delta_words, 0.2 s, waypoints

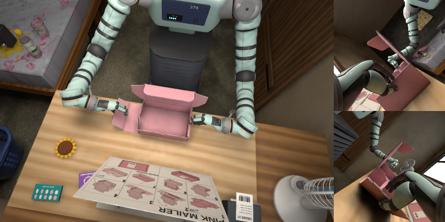R -155 791 324, 46 89 -6, 87 -46 -14, 29, tips 13 18 104, 17 59 106, 3 59 105. L 151 774 279, -68 73 9, 72 68 -12, 13, tips 13 -27 105, 18 -52 105, 3 -52 105. Base. Camera 1600, 4 92 39, 100 -5 0

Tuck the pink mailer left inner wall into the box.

R left 5 down 3 near 1 tipaway 4 tipright 1 close 7t500499500i500491500m500492501 L left 3 down 11 away 1 tipaway 1 tipright 1 close 3i500501501m501506500 B501500500
